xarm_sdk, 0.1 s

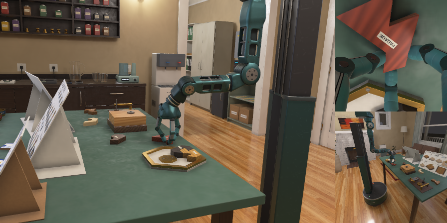R 391 53 27, 0 0 -100, -98 18 0, 27, tips 0 -16 153, 28 16 153, -15 8 153. Base. Camera 359 1231 386, 3 -98 -20, -100 -4 3
arm.set_servo_cartesian([391.2, 52.7, 27.3, -180.0, 0.0, -100.5])
arm.set_gripper_position(156)
arm.move_thumb(0.0, -16.2, 153.0)
arm.move_index(28.3, 16.3, 152.6)
arm.move_middle(-14.5, 8.4, 152.8)
base.move(0.0, 0.0, 0.0)

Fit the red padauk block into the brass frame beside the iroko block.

arm.set_servo_cartesian([391.0, 54.1, 53.2, -180.0, 0.0, -101.0])
arm.set_gripper_position(73)
arm.move_thumb(0.0, -7.9, 149.0)
arm.move_index(20.4, 11.4, 149.7)
arm.move_middle(-7.9, 4.6, 149.9)
base.move(-0.1, 0.0, 0.0)
